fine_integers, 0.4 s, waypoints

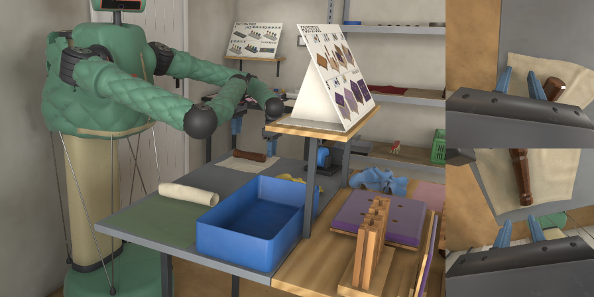R 503 250 915, -1 -1 -100, -3 -100 1, 35. L 657 297 823, 0 0 -100, -3 -100 0, 34. Base. Camera 1311 -1423 1385, -44 85 -28, 88 47 2
50301,24962,91539,31322,-428,-80,3478,65687,29656,82324,31392,-531,-8,3384,0,0,0

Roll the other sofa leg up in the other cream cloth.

51059,29881,85872,31375,-433,-11,3478,65702,29762,81048,31387,-538,31,3384,2,-7,1
